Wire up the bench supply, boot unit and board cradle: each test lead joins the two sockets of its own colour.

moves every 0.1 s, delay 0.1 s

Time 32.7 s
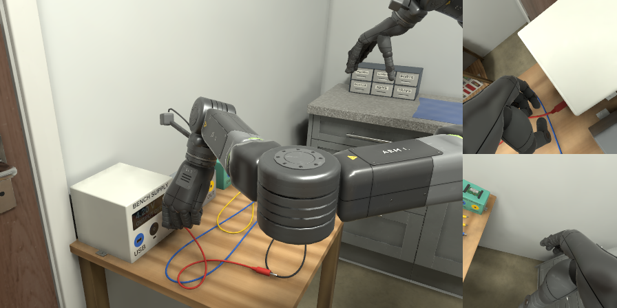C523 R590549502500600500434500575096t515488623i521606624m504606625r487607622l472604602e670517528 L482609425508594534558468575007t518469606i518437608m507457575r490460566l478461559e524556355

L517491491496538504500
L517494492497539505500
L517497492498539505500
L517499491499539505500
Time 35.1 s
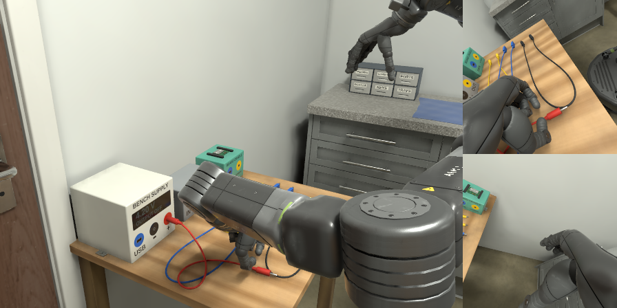C523 R590549502500600500434500575096t515488623i521606624m504606625r487607622l472604602e670517528 L515619404513599494459500409007t518469606i518437608m507457575r490460566l478461559e541555327

L500505500
L499512500
L500514500
L501512500t500497500i500503500
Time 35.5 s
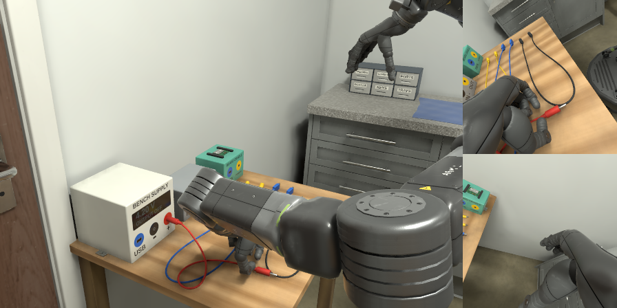C523 R590549502500600500434500575096t515488623i521606624m504606625r487607622l472604602e670517528 L515623404513599494459500409007t518469606i518437608m507457575r490460566l478461559e541555328

L501508500t500495500i501505500
L501504500
L501501500i501505500
Li500505500
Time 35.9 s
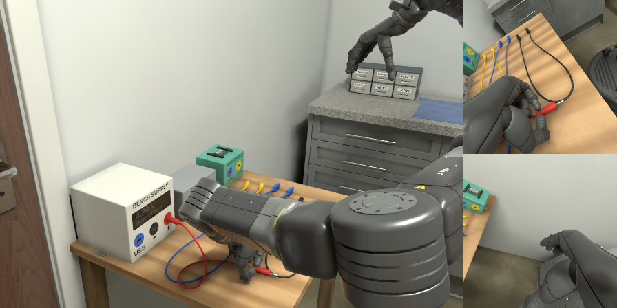C523 R590549502500600500434500575096t515488623i521606624m504606625r487607622l472604602e670517528 L515626404513599494459500409001t518465606i519441608m507457575r490460566l478461559e540555329

Lt500499500i500505500
Lt500498500i500505500
Lt500499498i500503498m500499499
Lt501490494i502510493m500500497r500500498l501500498
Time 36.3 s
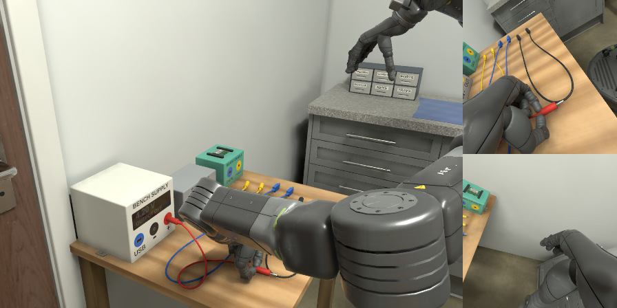C523 R590549502500600500434500575096t515488623i521606624m504606625r487607622l472604602e670517528 L515626404513599494459500409000t518464607i519445608m507457575r490460566l478461559e540555329

L500498500t503482488i504517487r500500497
L501491500t503480488i504518487m500500497l501500497
L501483500500498500500t502486492i502514492m500500497r500500497
L501476501500489500500t502490495i502510495m500500497r500500497l501500498
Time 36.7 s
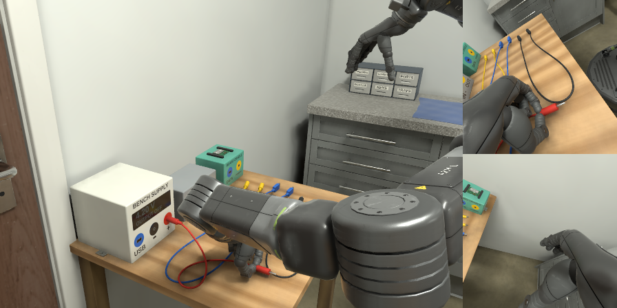C523 R590549502500600500434500575096t515488623i521606624m504606625r487607622l472604602e670517528 L515624404513599494459500409000t518462605i519448606m507457571r490460563l479461557e540555328

L500473503500479500500t501491496i501509496m500500497l500500498e515500484
L500475505499471501500m500500497r500500497l500500498e519501482
L500480507498467500500t502490495m500500497l500500498e518500484
L499484510498466500500t502488494i500511494m500500497r500500497l500499498e514499488
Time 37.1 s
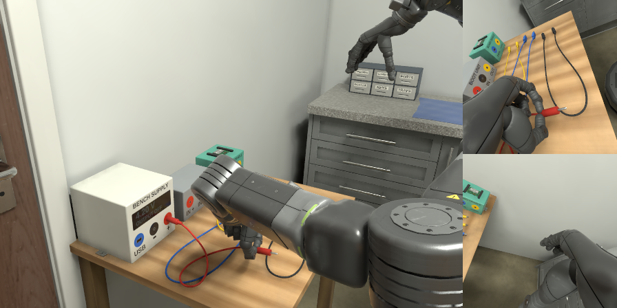C523 R590549502500600500434500575096t515488623i521606624m504606625r487607622l472604602e670517528 L514614406514599498491499400000t517462606i522448607m507457567r490460560l479460554e546555323

L498488512497466500500t503486492i500512492m500500497l500499498
L497491515496465499500t503484490i500514490r500499498l500499498
L497494515496464498500t504481489i503517488m500499498
L497496515497465498500t504482489i504516488r499499499l500499499
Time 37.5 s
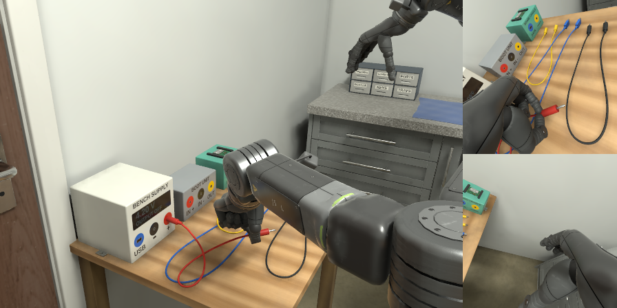C523 R590549502500600500434500575096t515488623i521606624m504606625r487607622l472604602e670517528 L513610411515599500539494408000t516462606i519448608m507457564r491459557l479459552e550554319

L498497514497465498500t504485491i503514490m500499500r499498499
L498497514497465497500t503488493i502512492m500500501r499499500l500500501
L497497513497464497500t503491496i502509495m500500503r500500502
L497498513498464497500t502494497i501506496m500500503r500501503l501501503
